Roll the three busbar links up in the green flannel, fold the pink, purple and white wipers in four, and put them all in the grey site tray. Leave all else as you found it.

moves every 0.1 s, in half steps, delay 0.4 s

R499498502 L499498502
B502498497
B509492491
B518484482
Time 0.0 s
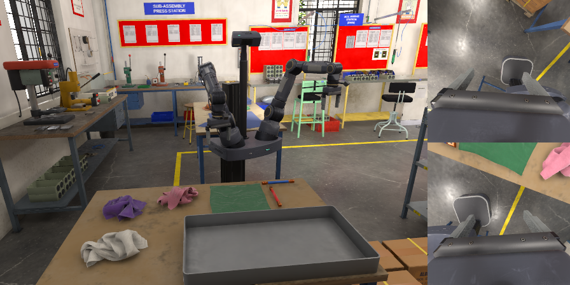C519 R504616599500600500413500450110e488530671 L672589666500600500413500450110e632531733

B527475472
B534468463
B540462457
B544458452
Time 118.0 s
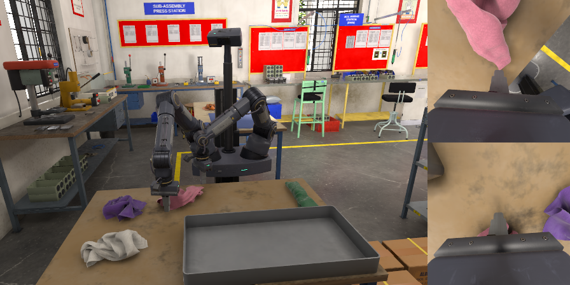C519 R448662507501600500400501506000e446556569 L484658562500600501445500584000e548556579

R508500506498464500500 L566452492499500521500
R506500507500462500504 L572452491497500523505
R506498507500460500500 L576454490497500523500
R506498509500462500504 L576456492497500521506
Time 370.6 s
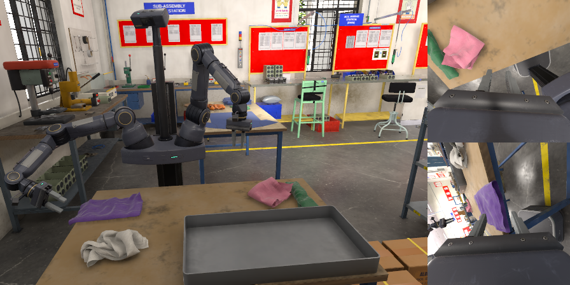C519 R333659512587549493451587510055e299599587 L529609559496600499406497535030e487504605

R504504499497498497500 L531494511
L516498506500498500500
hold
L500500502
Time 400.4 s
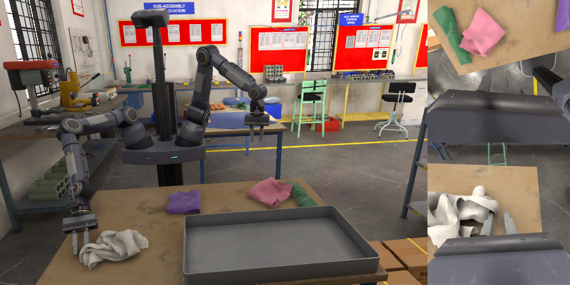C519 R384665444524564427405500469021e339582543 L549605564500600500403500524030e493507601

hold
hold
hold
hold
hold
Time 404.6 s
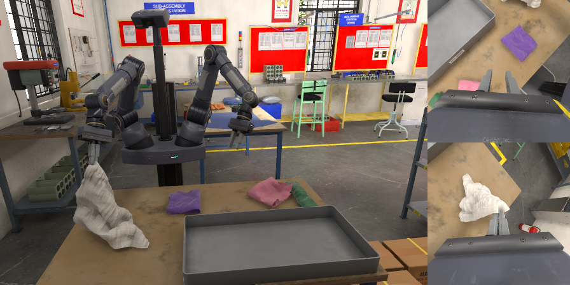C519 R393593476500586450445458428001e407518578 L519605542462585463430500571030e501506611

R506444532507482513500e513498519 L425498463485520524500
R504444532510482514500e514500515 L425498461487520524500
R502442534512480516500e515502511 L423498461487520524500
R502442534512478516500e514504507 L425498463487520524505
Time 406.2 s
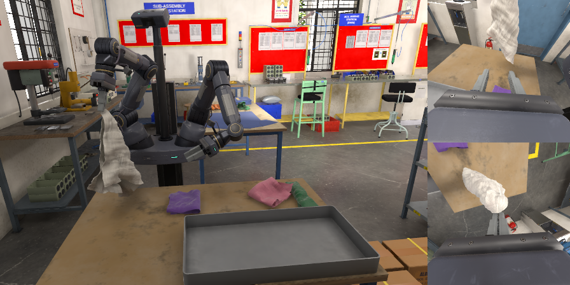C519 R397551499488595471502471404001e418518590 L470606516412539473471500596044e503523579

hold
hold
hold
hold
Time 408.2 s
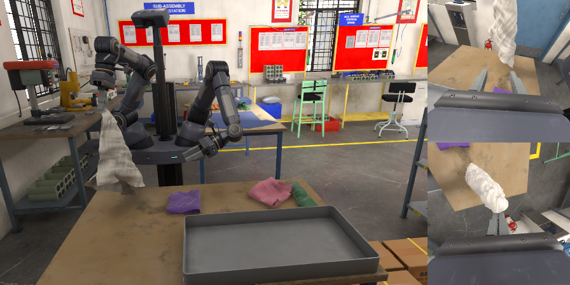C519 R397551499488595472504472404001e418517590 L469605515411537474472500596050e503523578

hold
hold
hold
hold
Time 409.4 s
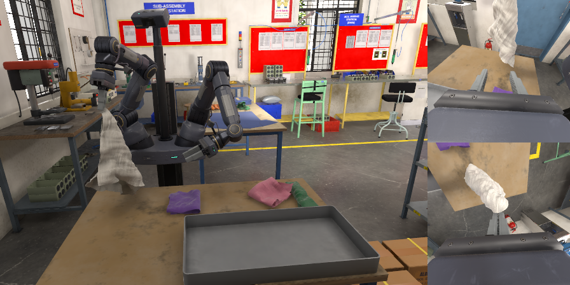C519 R397551499488595472504472404001e418517590 L469605515411537474472500596050e503523578

R499498502500492502500
R497498503500490502500
R499498502501486504500
R499498504501482504500
R499498504501478504500e503502497
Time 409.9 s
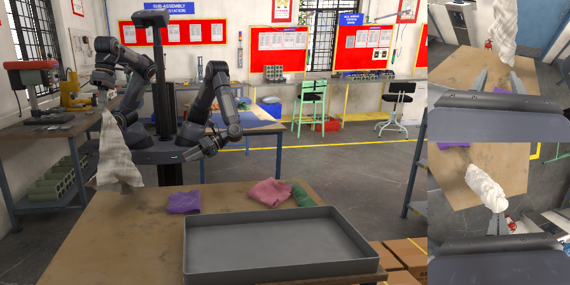C519 R397550499488595472505472404001e418517590 L469605515411537474472500596050e503523578

R499498502501476504500
R499500502503476505500e505506495
R499498502503472505500
R499498504502470508500
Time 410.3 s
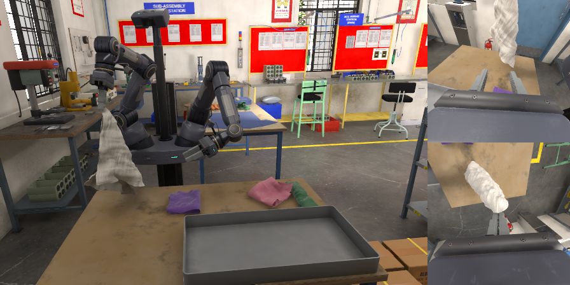C519 R397550499488595471515473405001e417516591 L469605515411537474472500596050e503523578

R499498504502466508500 L497498503
R499498504502466508500
R499498502504466507500e493498498
R499498502504464507500e501504494
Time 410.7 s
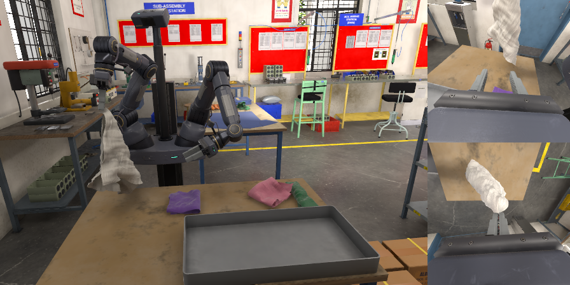C519 R397550499490595471532476409001e417517590 L469605515411537474472500596050e503523578

R499498504504462507500
R499496504502462508500
R499496504502462508500
R499498504502462510500e493496498
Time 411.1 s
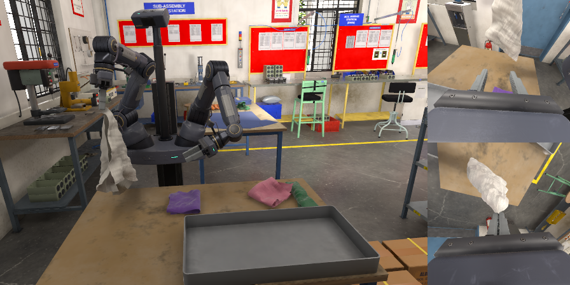C519 R397550500491595471552479417001e416515591 L469605515411537474472500596050e503523578

R499498502502462508500e502504493
R501498504502462508500
R499498504502462508500
R499496504502464508500
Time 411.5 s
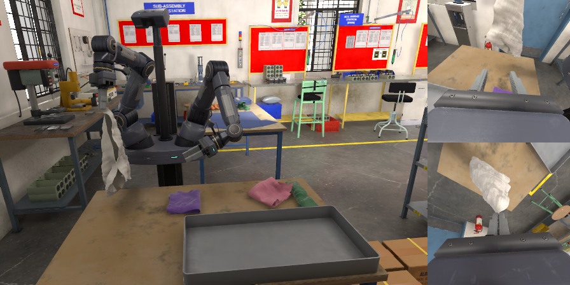C519 R398550500494595471575485436001e414514592 L469605515411537474472500596050e503523578

R497496505502464508500
R499498502502466508500
R499498504502468508500e500502492
R499498504502468508500e508508490
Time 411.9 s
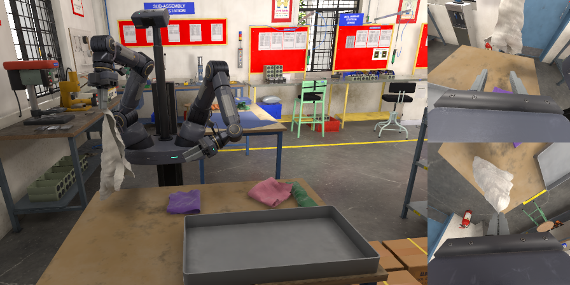C519 R398550500496596471591491459001e414514592 L469605515411537474472500596050e503523578

R499498504502468508500
R499498504502468508500
R499496504502468508500
R499496504499466506500
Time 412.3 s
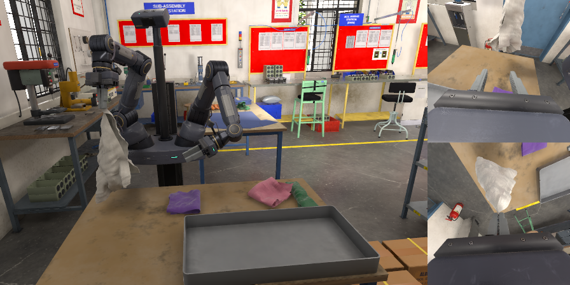C519 R398549500498596472598496479001e412513592 L469605515411537474472500596050e503523578

R499498504499466506500e500500498
R499498504500464508500e509506496
R501498504500464510500
R499498504500464510500
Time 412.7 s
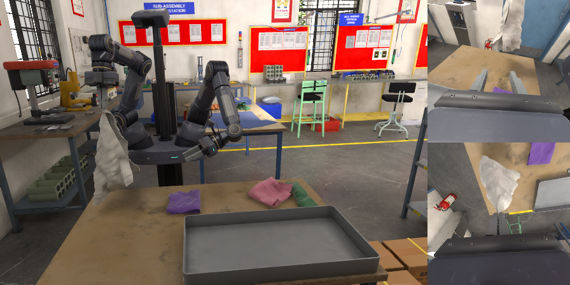C519 R398549501499596473600503504001e411513592 L469605515411537474472500596050e503523578

R499498506500462508500
R499498506502462508500e493496498
R499496504502462508500e504504493
R499498504500462508500
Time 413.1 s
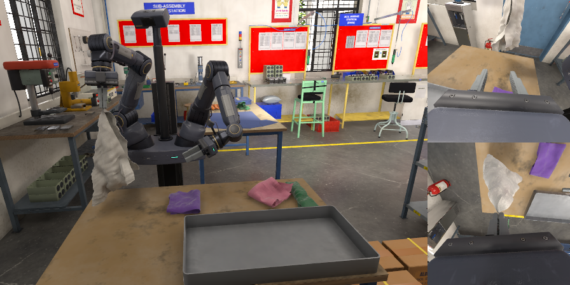C519 R398549501500596473596507526001e411513592 L469605515411537474472500596050e503523578

R499498504500462508500
R499498506500462510500
R497496505500466508500
R499496504500466508500e501502498
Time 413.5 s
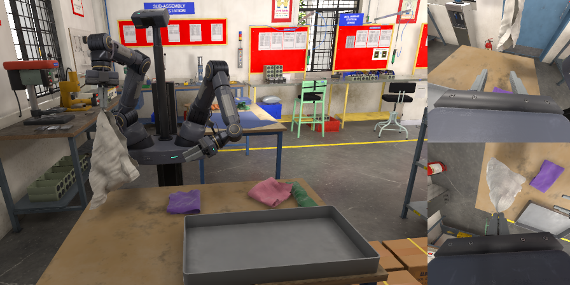C519 R399549502501597474583513554001e410512592 L469605515411537474472500596050e503523578

R499496504500468508500e511508493
R501498504500468508500
R499498504499470506500
R497498505501474506500
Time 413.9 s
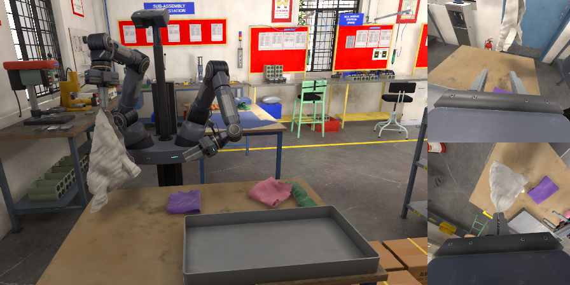C519 R399549502502597474565518573001e409511593 L469605515411537474472500596050e503523578

R498498507501476506500
R499498504499478506500e501502498
R499498504499480504500
R499498504501484504500e509508494
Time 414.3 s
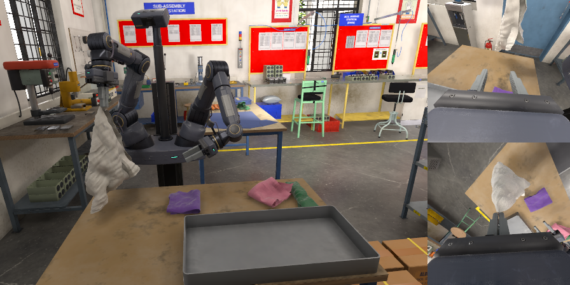C519 R399548503502597475546521586001e409511593 L469605515411537474472500596050e503523578

R499498504500488502500
R499500502500492502500
R499500502500494500500
hold
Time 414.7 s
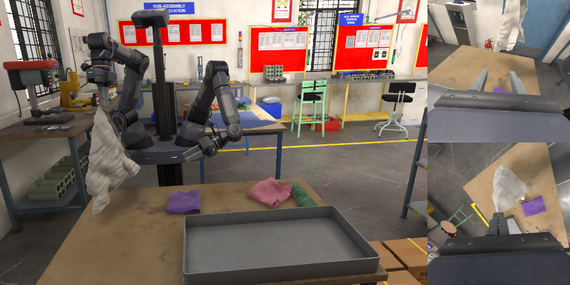C519 R399548503502597475531523592001e409511593 L469605515411537474472500596050e503523578

hold
R499498502
hold
hold
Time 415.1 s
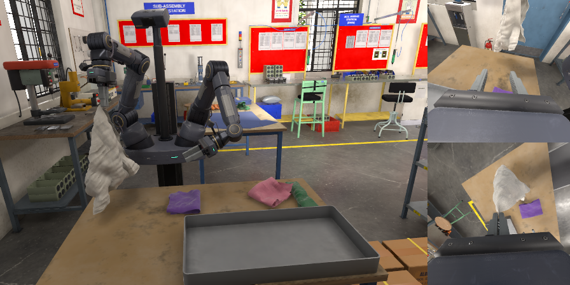C519 R399548503503597476525522594001e409512592 L469605515411537474472500596050e503523578

L489500507498498500500
L479500513498496500496
L460500522499494502500e488488509
L447500529497492505500e486484512
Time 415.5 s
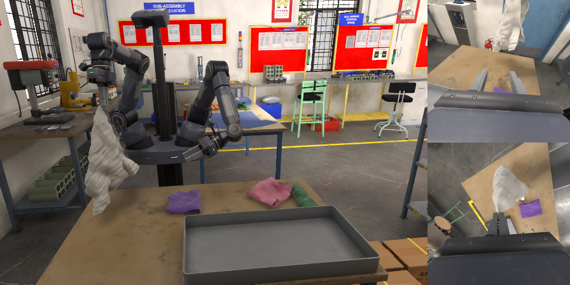C519 R399548503503597476524522594001e409512592 L469605515411537474472500596050e503523578

L433502537498490507500e487484513
L427502538496488507500e489484515
L419504540496486507500e488488509
L418502536496484509494e486492503
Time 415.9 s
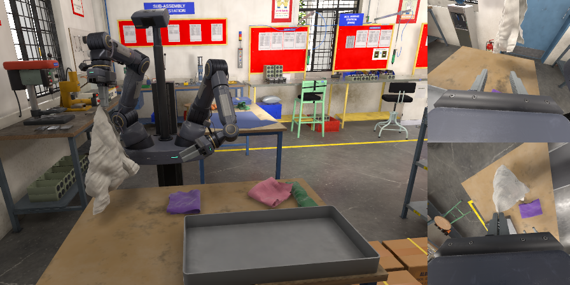C519 R399548503503597476524522594001e409512592 L464606518411536471469500595050e502522580

L421502531498484509500
L426504524498484509500
L428504516498484509500
L430506509500484510500e453510468
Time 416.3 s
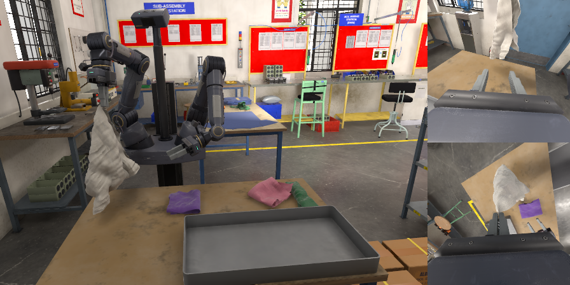C519 R399548503503597476524522594001e409512592 L451606525412531463461501592046e500519583

L432506506502484510500e403504466
L433504504502484510500e372502471
L437504503500482510500e374508481
L437506503501482512500e386512487
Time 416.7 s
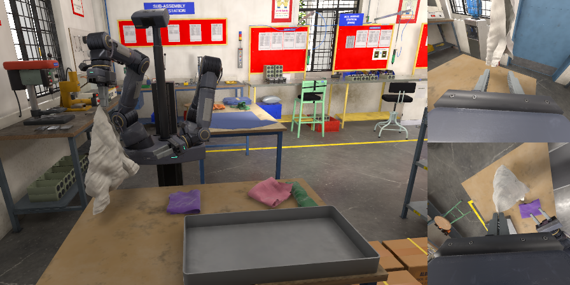C519 R399548503503597476524522594001e409512592 L433607529416524451450499586040e496519580

L445504501502484510496e406516496
L457502500502488508500e428512501
L474500502501492506500e457508502
hold
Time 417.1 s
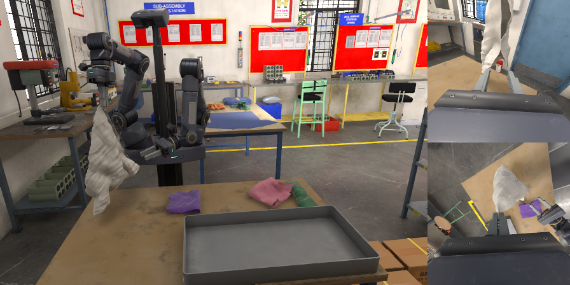C519 R399548503503597476524522594001e409511592 L421609530420520443441494581040e474520575

L499500502500498500500
L500500502
hold
hold
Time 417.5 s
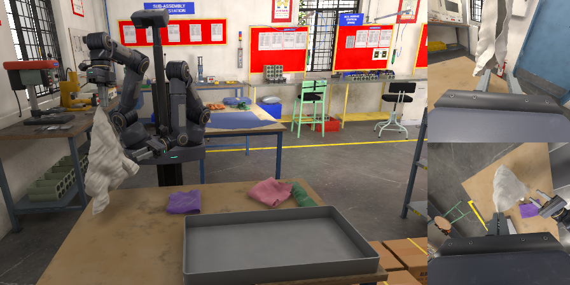C519 R399548503503597476524522594001e409512592 L412609530424516436435490575036e459522575

hold
hold
hold
hold
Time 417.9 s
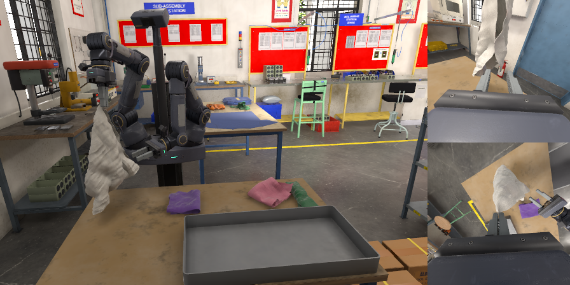C519 R399548503503597476524522594001e409512592 L412610530425516436434490575036e458522575

hold
L495500497
L490502492e478506501
L480504486e458508506
L473504482e449510508
L468504479e449512510
L472504478e461512507
L477502483
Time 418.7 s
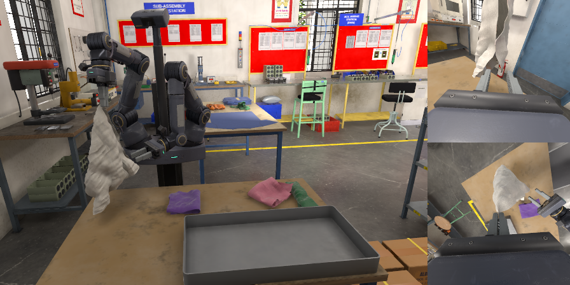C519 R399548503503597476524522594001e409512592 L411610529425516436434490575036e457523575

L485500489
L491500496
hold
hold
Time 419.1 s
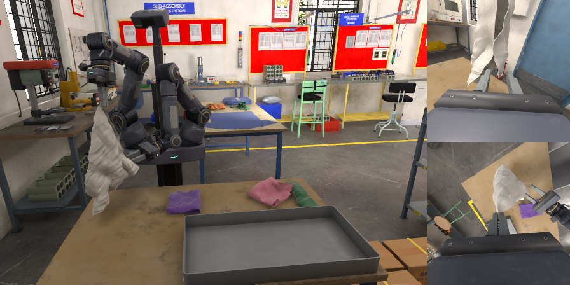C519 R399548503503597476524522594001e409512592 L404611524425516436434490575036e447525577

L500498502500500500464
hold
hold
hold
hold
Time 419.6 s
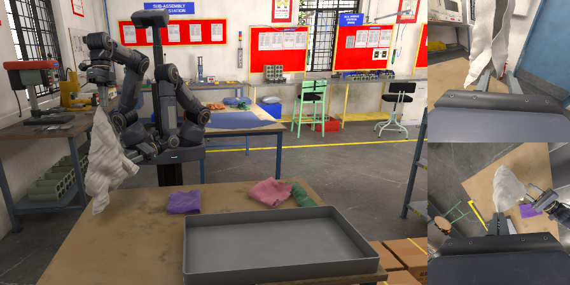C519 R399548503503597476524522594001e409512592 L403612523425516436434490575036e446526577

hold
hold
hold
hold
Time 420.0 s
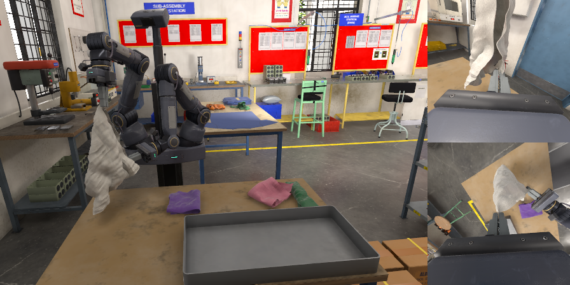C519 R399548503503597476524522594001e409512592 L403611523425516436434490575002e446526577

hold
hold
hold
hold
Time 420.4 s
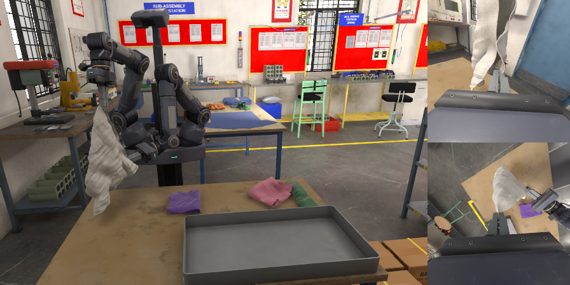C519 R399548503503597476524522594001e409512592 L403611523425516436434490575002e446526577

hold
hold
hold
hold
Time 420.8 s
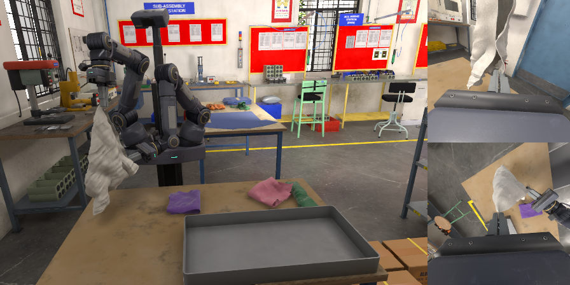C519 R399548503503597476524522594001e409512592 L403611523425516436434490575002e446526577

R499498502500502500500 L502498501
R497498503500504500500 L504498501500502500500
R494500501500508498500 L506498501500504498500
R492502500500510498500 L506496499501504496500
R487502499500514498500 L506494499503504495500
R485502499499518496500 L508494498502506493500
R483502498499522496500e508508490 L512494497502508493500
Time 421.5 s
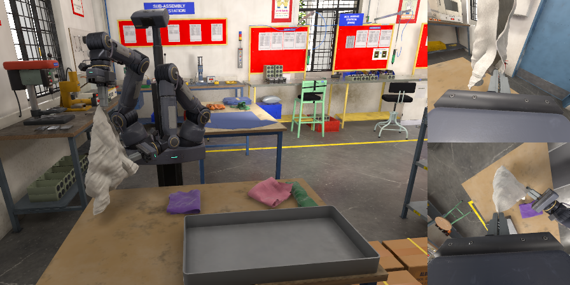C519 R398548503503597476526522594001e409512592 L403611523425516436435490575002e446525577

R481502498501526494500 L514494497502510491500
R479504497501528494500 L514492497504512491500
R479504497501530494500 L515492494504510491500
R477506497501532494500 L515490494503512489500
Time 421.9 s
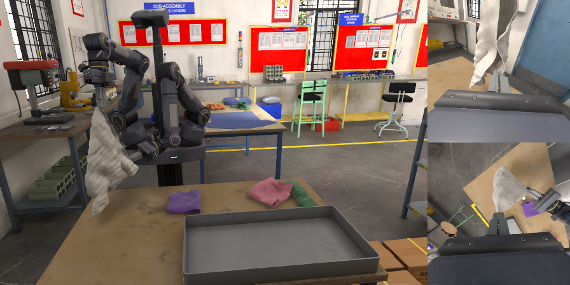C519 R396549503502597476535522591001e409512592 L404611522423519439437491577002e448524578

R477506497501534494500 L517490496503512489500
R477504497500536492500 L517490496503512489500
R477504497500536492500 L517490496503512489500
R475504498500536492500 L517490494503512487500
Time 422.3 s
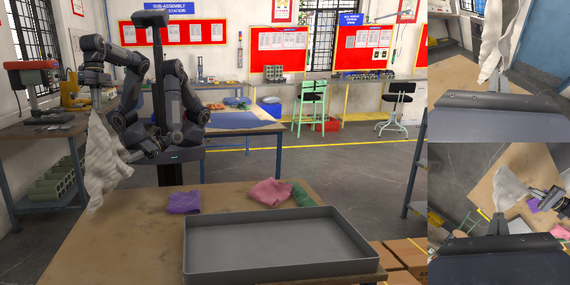C519 R393550502502597476551520584001e410513589 L407610521420525445442493581002e452521579

R477506497499538494500 L519488493503512487500
R479506497499538494500 L519488495503512487500
R479504497500536492500 L519488495503512489500
R479504499500536492500 L517488496503510489500
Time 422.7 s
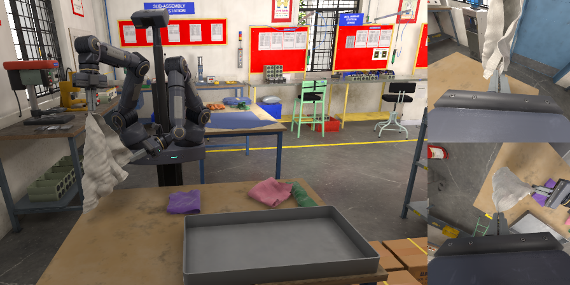C519 R388551501501597476571516569001e410514587 L410608520419533452448495585002e457518582

R481504498500538492500 L517486496503510487500
R484504500501536494500 L516486498503510487500
R485504499501532494500 L517488496501508487500
R488504501498532492500 L516486496502508489500
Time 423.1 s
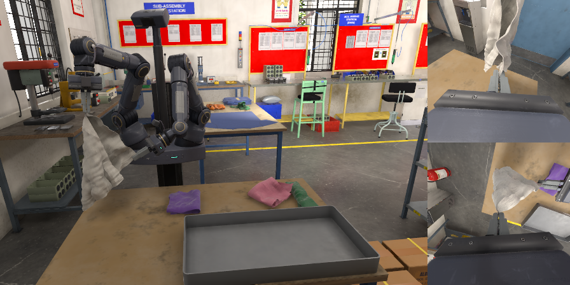C519 R383552499499597475587513548001e410516584 L414606518418541460455497589002e460515584

R492502502498532492500 L516486498500506490500
R493500504499530494500 L516484500500506490500
R495502503501530494500 L516480498500506490500
R495504503501534494500 L516474498501506487500
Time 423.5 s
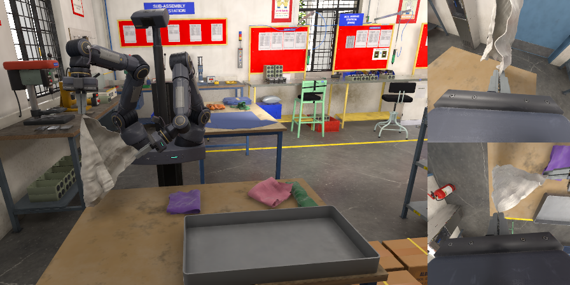C519 R379554499499597476597507522001e411517582 L418603517420550467461499592002e461514586

R493504506499536494500 L516472500501506487500
R494502508499534494500 L518468500501506487500
R494500508498534492500 L518464500499506488500
R494502508498538492500 L518460500499506486500
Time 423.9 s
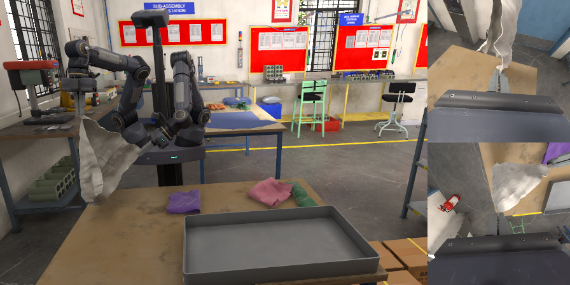C519 R377554499498597476600502500001e412519581 L422600516422556470465502594002e462512588

R494504508498538492500 L518460500499506486500
R496502509499538494500e516516490 L520456499501506485500
R494502510499538494500 L520456499501504485500
R494502510499538494500 L520454499499504486500
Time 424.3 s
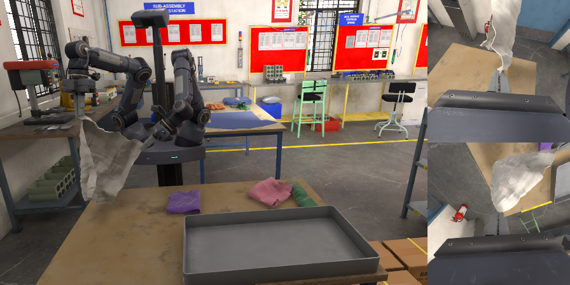C519 R376555499497597476597497475001e414520580 L425594515427563474469504595002e462510593

R494502510498538492500 L518454500499506486500e491494514
R495502512498538492500 L518454500499506486500e490496511
R495502512499536494500 L516454500501506485500e492498510
R496502509499534494500 L519454502501504487500e498498509
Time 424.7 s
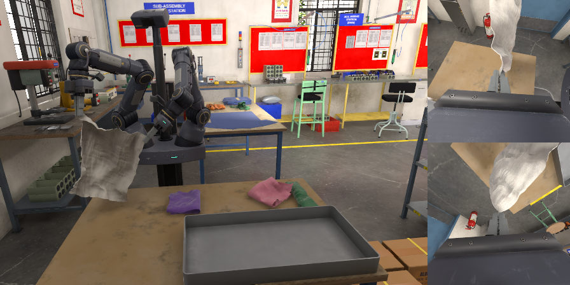C519 R375556501495597476586492450001e417523579 L430585514433570476473507596002e463507598

R496502509499534494500 L517456502499504488500e498498507
R496502509499532494500 L516458500500504490500e497498505
R497502511499530494500 L515458501500504490500
R496500509499528496500 L515460501500504490500
